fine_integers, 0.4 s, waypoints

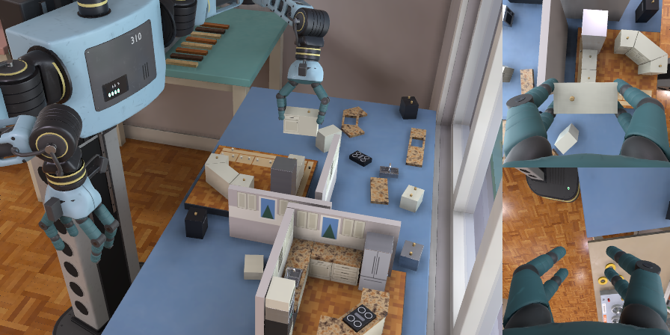R 327 -350 227, 0 0 -100, 99 16 0, 56, tips 19 -36 131, 19 36 131, -19 36 131, -19 -36 131. L 406 280 185, 15 -40 -91, -94 -34 -1, 76, tips 19 45 131, 19 -47 131, -19 -46 131, -19 46 132. Base. Camera 950 -786 894, -44 68 -59, 84 54 0
32676,-35023,22694,-20298,-23941,-31,5552,1858,-3605,13088,1857,3567,13119,-1857,3630,13092,-1857,-3639,13091,40558,28012,18460,23296,-16365,5243,7562,1861,4489,13098,1857,-4693,13145,-1857,-4648,13142,-1857,4552,13176,0,0,0

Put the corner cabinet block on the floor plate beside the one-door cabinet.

32640,-34993,22719,-20300,-23945,-37,5610,1858,-3638,13107,1857,3602,13122,-1857,3615,13089,-1857,-3690,13083,37859,28923,9381,22798,-16920,5124,6065,1860,2202,12897,1857,-1213,12715,-1857,-1269,12712,-1857,1314,12743,0,3,0
